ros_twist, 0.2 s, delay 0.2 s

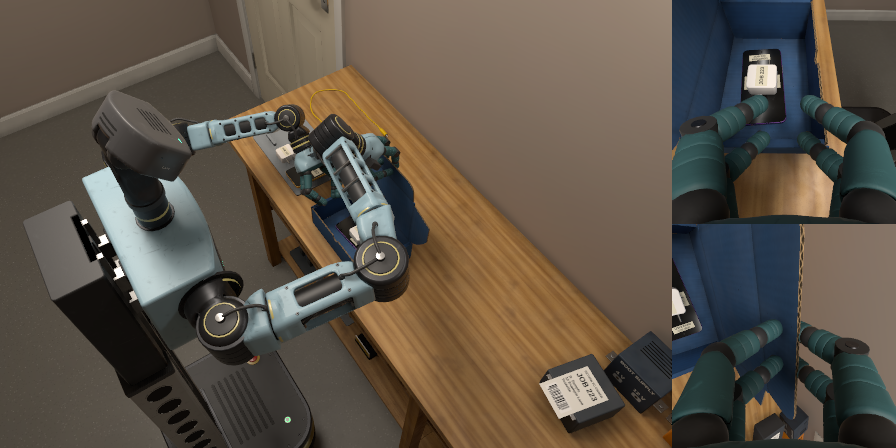R 558 1 261, 65 0 -76, 76 0 65, 1, tips 19 -9 131, 19 9 131, -19 9 131, -19 -9 131. L 457 106 95, 1 -77 -64, -100 -1 0, 26, tips 19 21 131, 19 -21 131, -19 -21 131, -19 21 131. Base. Camera 26 -693 1252, 28 50 -82, 85 -53 -3

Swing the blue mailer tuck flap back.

right_twist: {linear: {x: -0.009, y: -0.001, z: -0.032}, angular: {x: 0.00, y: -0.36, z: 0.00}}
right_gripper: {position: 0.000}
right_thumb: {thumb_x: 0.000, thumb_y: -0.006, thumb_z: 0.004}
right_index: {index_x: 0.000, index_y: 0.000, index_z: 0.000}
right_middle: {middle_x: 0.000, middle_y: 0.000, middle_z: 0.000}
right_ring: {ring_x: 0.000, ring_y: 0.000, ring_z: 0.000}
left_twist: {linear: {x: 0.000, y: 0.000, z: 0.000}, angular: {x: 0.00, y: 0.00, z: 0.00}}
left_gripper: {position: 0.027}
left_thumb: {thumb_x: 0.000, thumb_y: 0.000, thumb_z: 0.000}
left_index: {index_x: 0.000, index_y: 0.000, index_z: 0.000}
left_middle: {middle_x: 0.000, middle_y: 0.000, middle_z: 0.000}
left_ring: {ring_x: 0.000, ring_y: 0.000, ring_z: 0.000}
cmd_vel: {linear: {x: 0.000, y: 0.000}, angular: {z: 0.00}}
